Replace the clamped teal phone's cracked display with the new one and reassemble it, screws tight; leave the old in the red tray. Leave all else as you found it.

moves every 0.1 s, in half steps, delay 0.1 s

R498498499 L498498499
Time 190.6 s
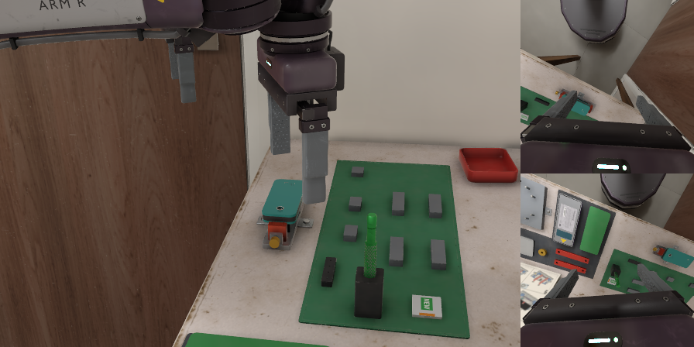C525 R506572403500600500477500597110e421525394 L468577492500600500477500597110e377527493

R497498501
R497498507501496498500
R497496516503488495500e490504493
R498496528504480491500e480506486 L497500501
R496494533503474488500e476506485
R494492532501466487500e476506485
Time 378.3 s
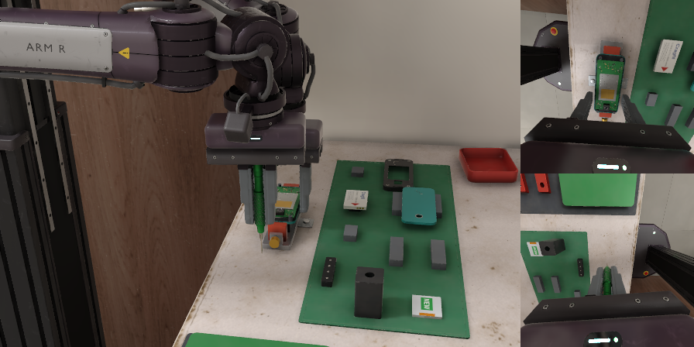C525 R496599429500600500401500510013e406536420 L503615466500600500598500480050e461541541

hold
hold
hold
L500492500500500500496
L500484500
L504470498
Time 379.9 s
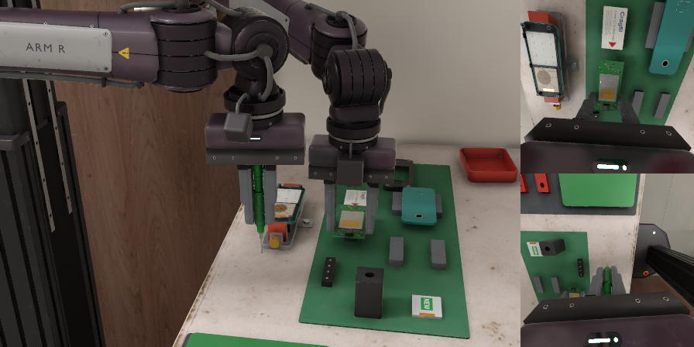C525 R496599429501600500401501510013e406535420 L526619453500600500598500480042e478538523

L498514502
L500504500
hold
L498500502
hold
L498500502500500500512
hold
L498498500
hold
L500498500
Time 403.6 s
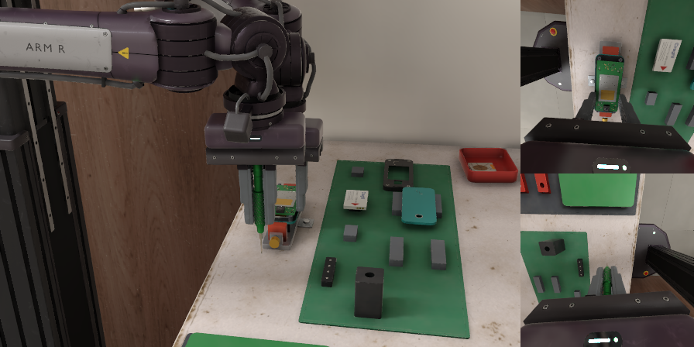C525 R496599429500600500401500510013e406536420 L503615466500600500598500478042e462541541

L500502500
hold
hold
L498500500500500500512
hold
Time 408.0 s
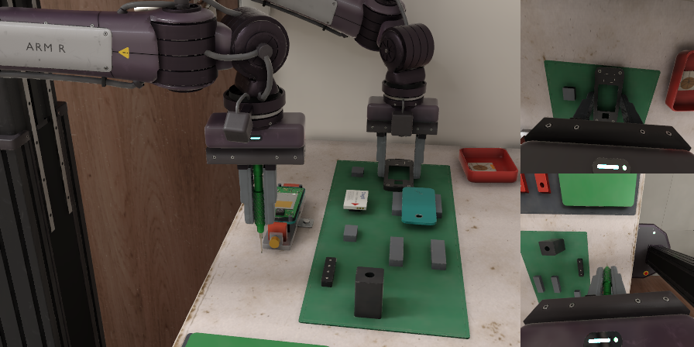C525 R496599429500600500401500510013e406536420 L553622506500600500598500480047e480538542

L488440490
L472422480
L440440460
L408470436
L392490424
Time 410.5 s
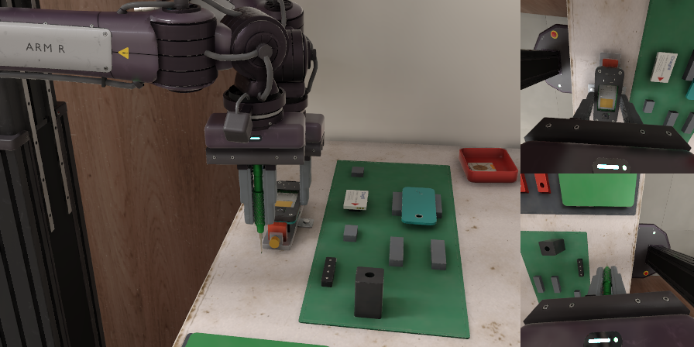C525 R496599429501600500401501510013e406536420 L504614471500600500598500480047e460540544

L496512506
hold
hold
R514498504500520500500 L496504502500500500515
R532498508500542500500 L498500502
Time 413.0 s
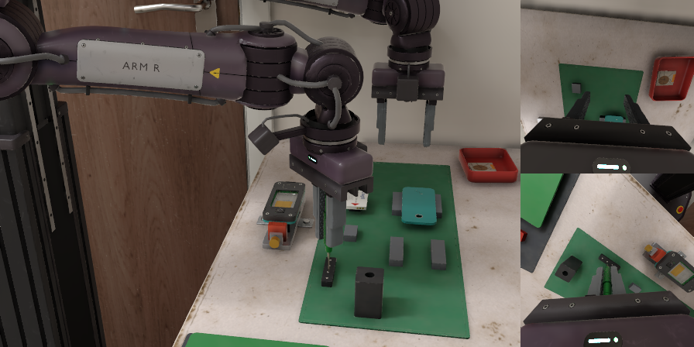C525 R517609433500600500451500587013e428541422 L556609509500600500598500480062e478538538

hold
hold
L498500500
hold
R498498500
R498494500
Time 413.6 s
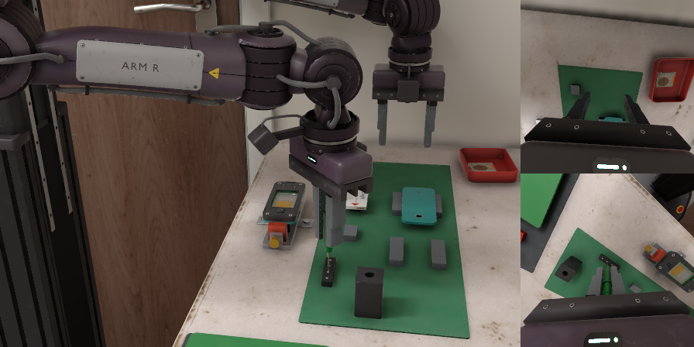C525 R517609433500600500451500587013e428541422 L556610509500600500598500480062e478538539

R498490500
R498488500
R498486498
R498486498
R498482500500486500500
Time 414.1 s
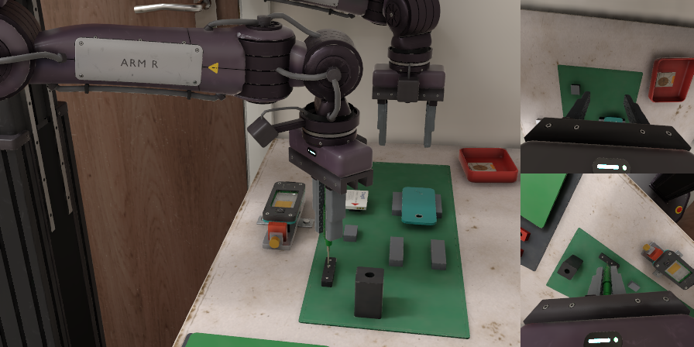C525 R517606433500600500451500587013e427541422 L556610509500600500598500480062e478538539

R500474500500458500500
R496468510500430500500
R490470530500408500500
R484478550500396500500
R480490566500392500500
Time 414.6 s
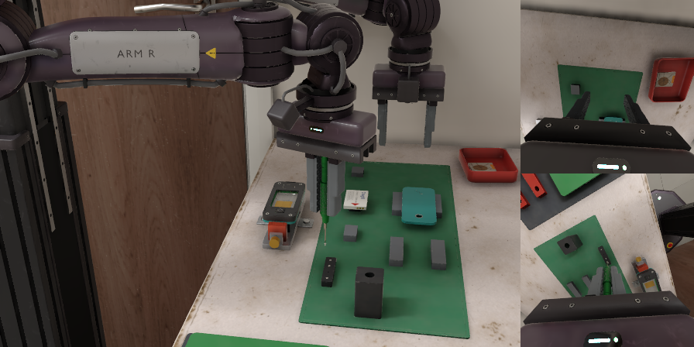C525 R515599439500600500406500535013e427541421 L556610509500600500598500480062e478538539

R476496576500392500500
R476498578500394500500
R476500576502394500500
R476500576502392500500
R478498574502392500500
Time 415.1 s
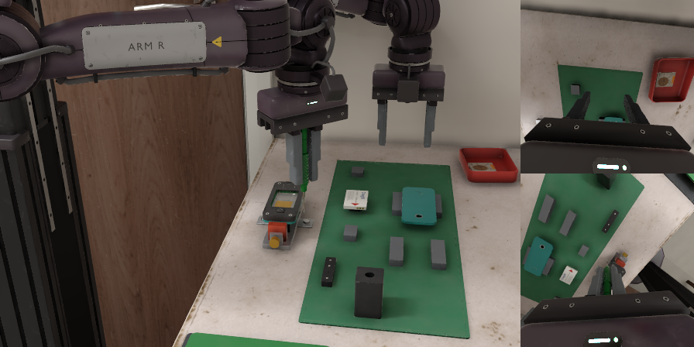C525 R509599460500600500422500437013e430541421 L556610509500600500598500480062e478538539

R480498568502392500500
R480498562500394500500
R482500556500394500500
R484498548502392500500
R486498540502392502500
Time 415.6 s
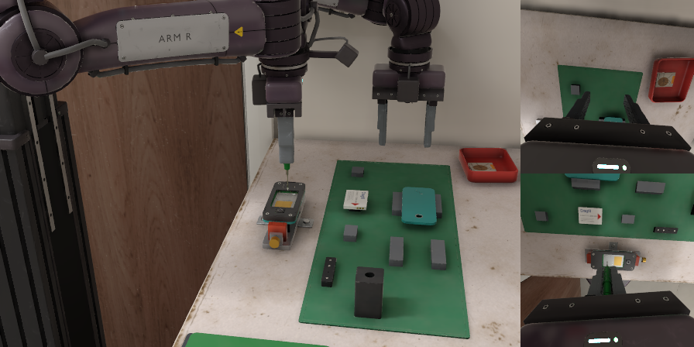C525 R505599477500600500515500401013e438541426 L556610509500600500598500480062e478538539

R488500532500392500500e526496520
R492500526500392500500e524496514
R492502518500402500500e522496510
R494502510502420500500e518498506
R496504504502448500500e510500500
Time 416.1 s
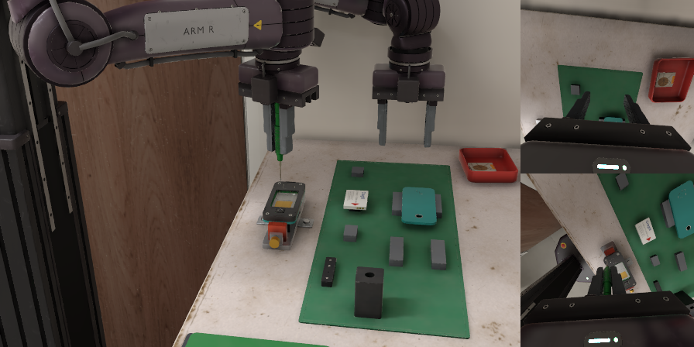C525 R503600484500600500589500454013e444540429 L556610509500600500598500480062e478538539

R498504500500478500500
hold
R498500498500500500500
hold
hold
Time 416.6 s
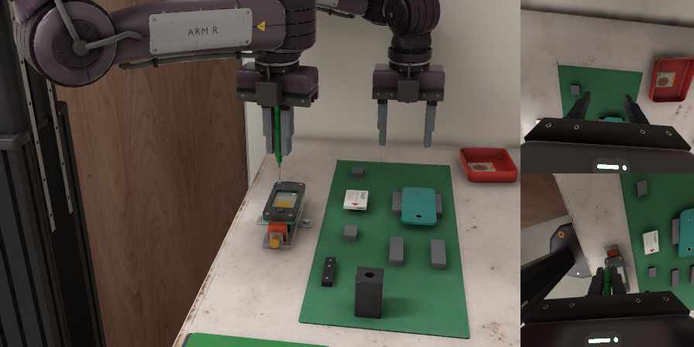C525 R503600484500600500593500463013e445540429 L556610509500600500598500480062e478539539

hold
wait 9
R496500496
R496502496
hold
hold
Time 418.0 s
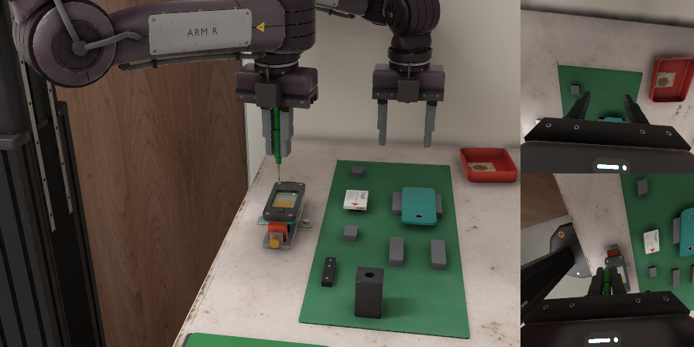C525 R503601484500600500593500463013e445541428 L556610509500600500598500480062e478539539

R498500500
hold
hold
hold
R498502498
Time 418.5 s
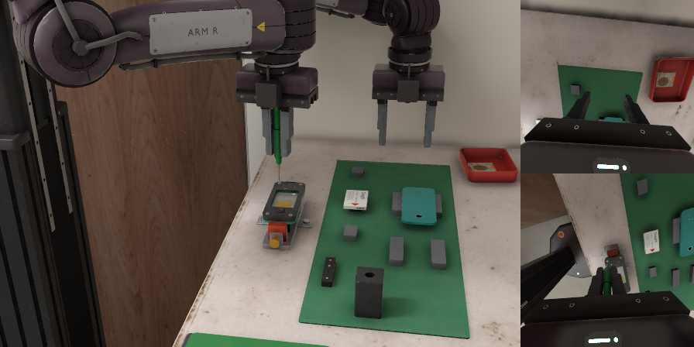C525 R503601484500600500593500463013e445541428 L556610509500600500598500480062e478539539

hold
hold
hold
R498498498
R498496498
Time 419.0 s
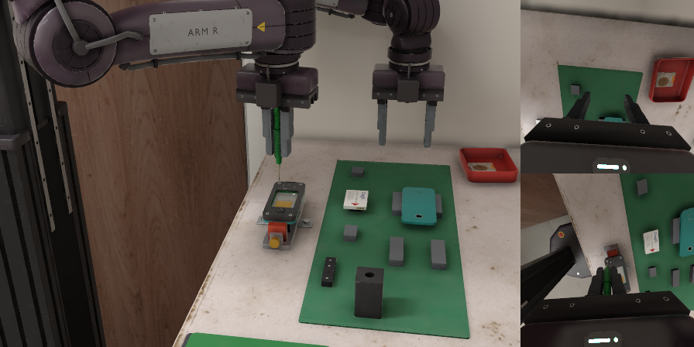C525 R503601484499600500593501463013e445541429 L556610509500600500598500480062e478539539

R498498498
R498500500
hold
R498500498
hold
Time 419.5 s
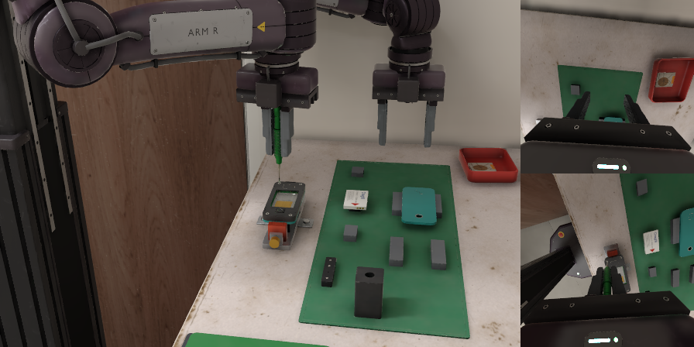C525 R503601484500600500593500463013e445541428 L556610509500600500598500480062e478539539

hold
hold
hold
R498502498
hold
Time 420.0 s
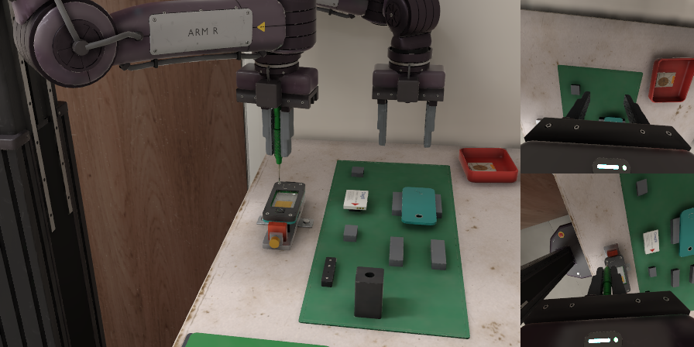C525 R503601484500600500593500463013e445540428 L556610509500600500598500480062e478539539

hold
L498498498
R498500498
R498498498
hold
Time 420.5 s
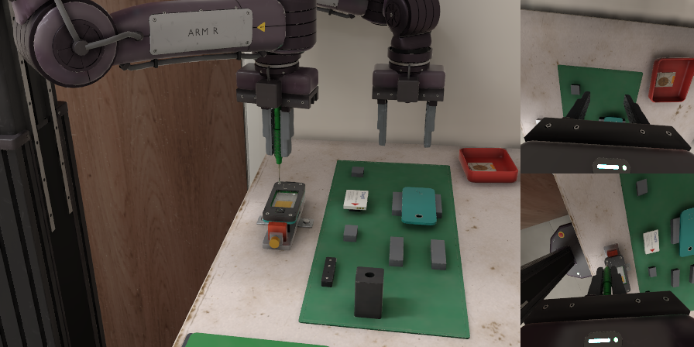C525 R503601484500600500593500463013e445541428 L556610509500600500598500480062e478539539

hold
R496500500
hold
hold
hold
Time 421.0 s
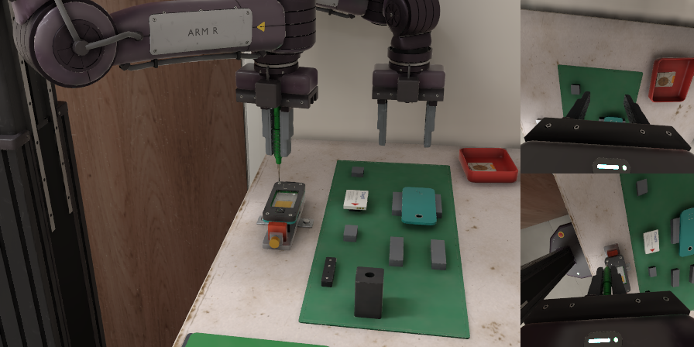C525 R503601484500600500593500463013e445541428 L556610509500600500598500480062e478539539

R498498498
R498496500
R498498500
R498502498
hold
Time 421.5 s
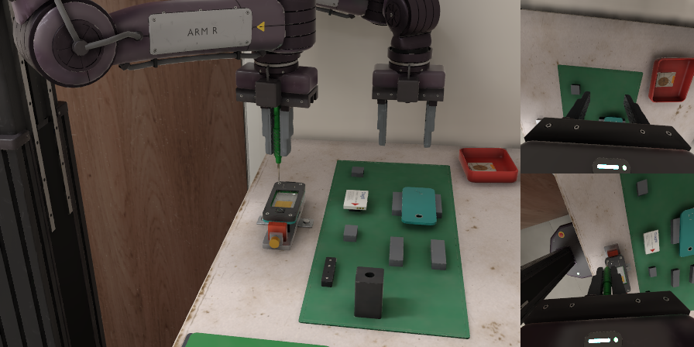C525 R503601484500600500593500463013e445541428 L556610509500600500598500480062e478539539

hold
hold
hold
R498498498
R498496498
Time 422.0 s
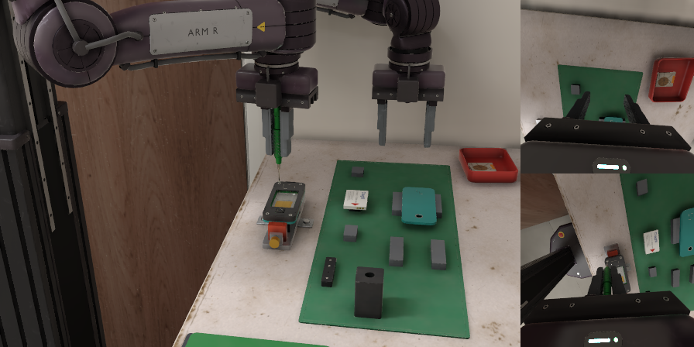C525 R503601484500600500593500463013e445541428 L556610509500600500598500480062e478539539

R498498500
R498502500
hold
hold
hold
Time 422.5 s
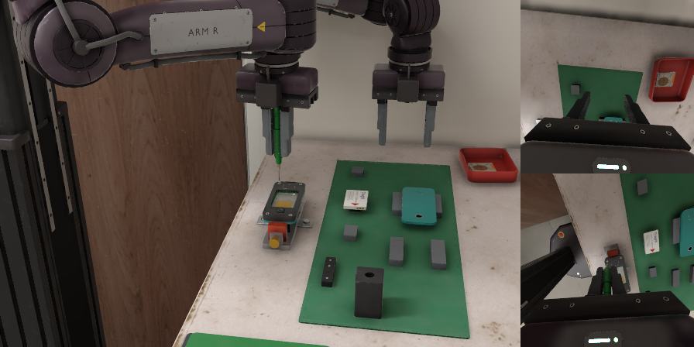C525 R503601484500600500593500463013e445540428 L556610509500600500598500480062e478539539

R498498498
R498496498
R498498500
R498502500500500498500
hold
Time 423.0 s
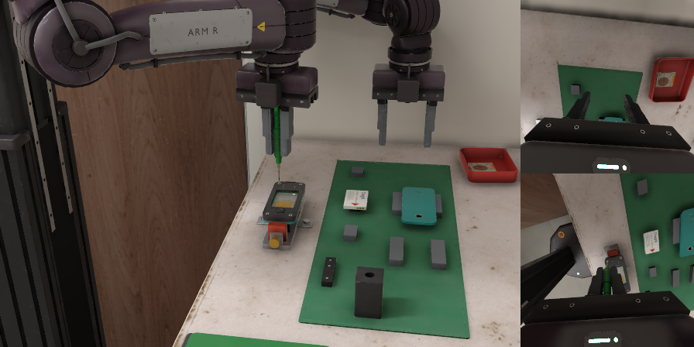C525 R503601484500600500593500463013e445541428 L556610509500600500598500480062e478539539

hold
hold
R498496498
R498494498
hold
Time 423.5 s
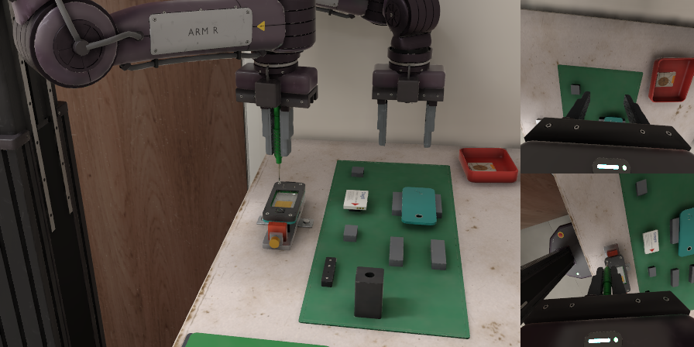C525 R503600484500600500593500463013e445541428 L556610509500600500598500480062e478539539

R498500498
hold
hold
hold
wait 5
R498500500
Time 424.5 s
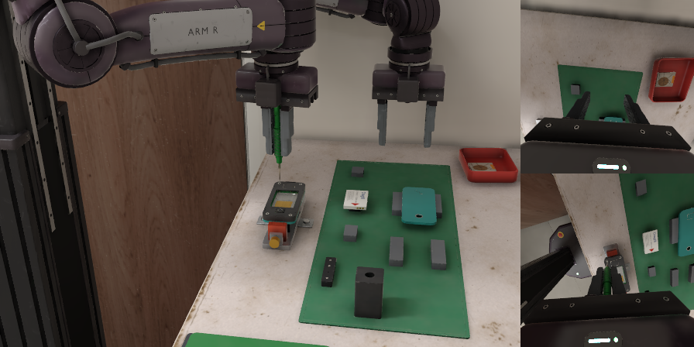C525 R503600484500600500593500463013e445541428 L556610509500600500598500480062e478539539

R498502500
hold
hold
hold
R496498498
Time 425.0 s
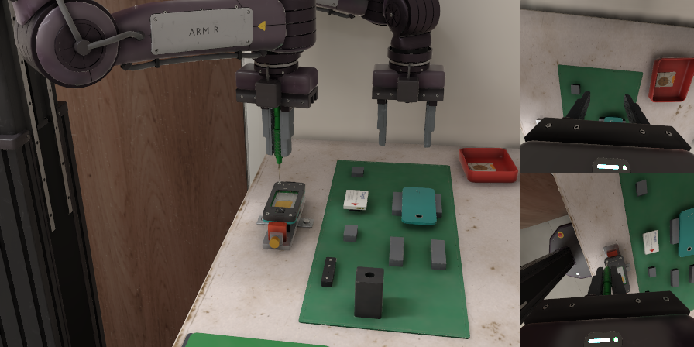C525 R503601484500600500593500463013e445540428 L556610509500600500598500480062e478539539

R496496498
R498498498
R498502500
hold
R498500498
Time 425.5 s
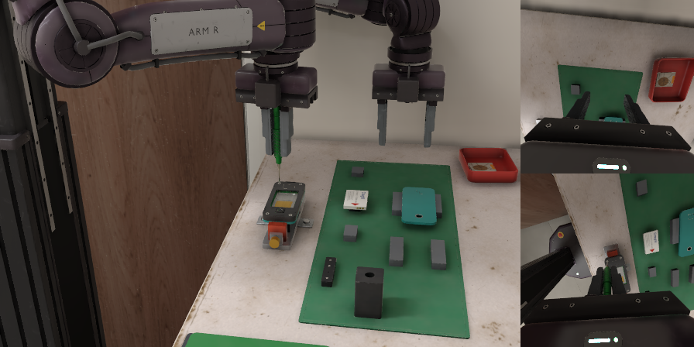C525 R503601484500600500593500463013e445540428 L556610509500600500598500480062e478539539

hold
hold
hold
R498498498
R498496498
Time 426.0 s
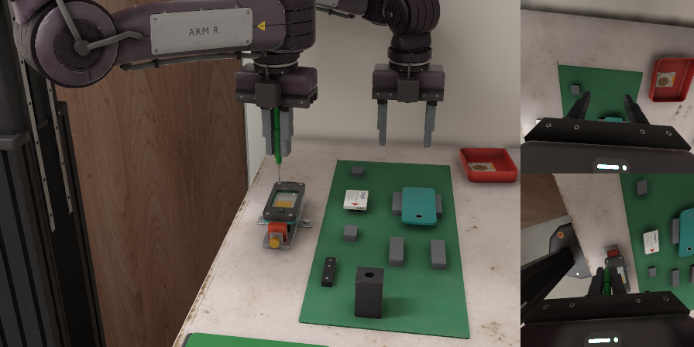C525 R503601484500600500593500463013e445541428 L556610509500600500598500480062e478539539

R498498498
R498502500
hold
hold
hold
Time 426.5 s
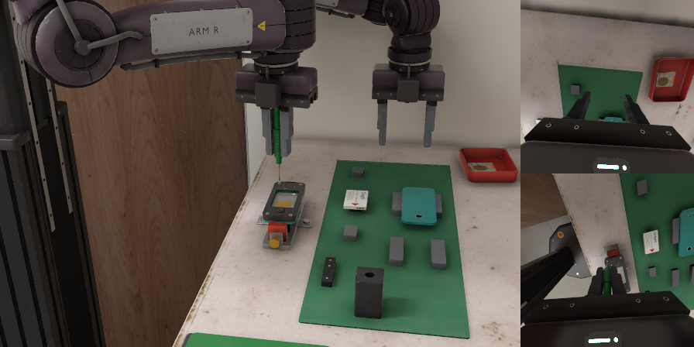C525 R503601484500600500593500463013e445540428 L556610509500600500598500480062e478539539

R498498498
R498496498
R498498498
R498502500
hold
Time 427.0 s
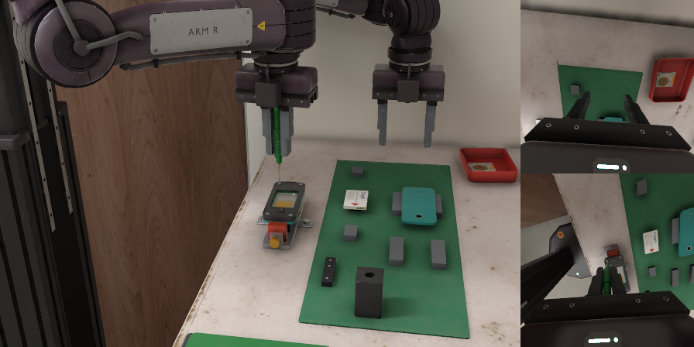C525 R503601484500600500593500463013e445541428 L556610509500600500598500480062e478539539

hold
hold
R498498498
R496496498
R498498498
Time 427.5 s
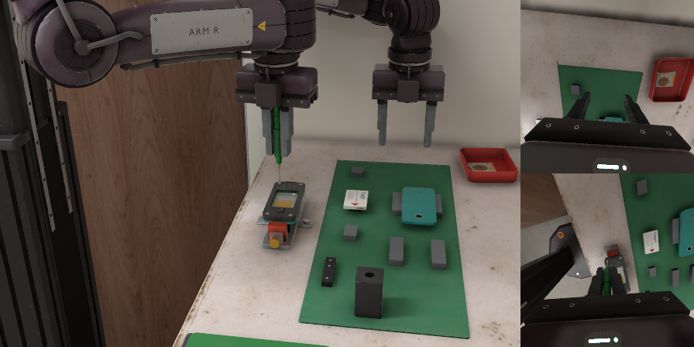C525 R503601484500600500593500463013e445541428 L556610509500600500598500480062e478539539

R498502498
hold
hold
hold
R498498500
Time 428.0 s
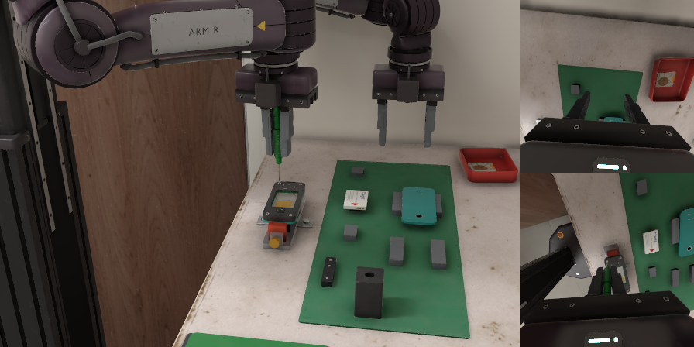C525 R503601484500600500593500463013e445541428 L556610509500600500598500480062e478539539

R498496500
R498498498
R498502498
hold
hold
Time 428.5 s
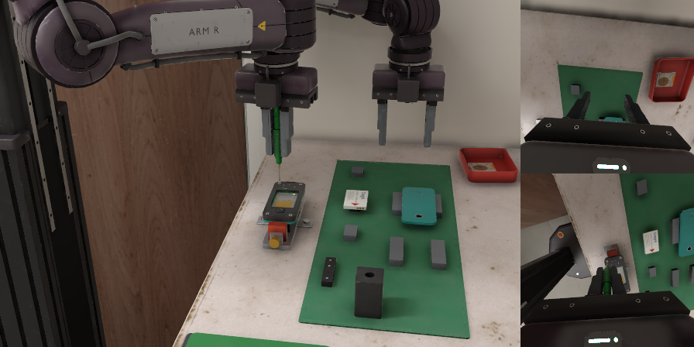C525 R503601484500600500593500463013e445540428 L556610509500600500598500480062e478539539

hold
R498496500
R496494500
R498490498500500500500
R498488498
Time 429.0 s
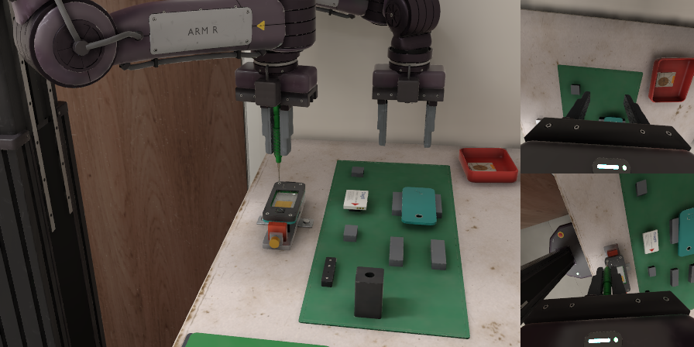C525 R503600484500600500593500463013e444541429 L556610509500600500598500480062e478539539

hold
hold
hold
hold
R498502498
R498506500
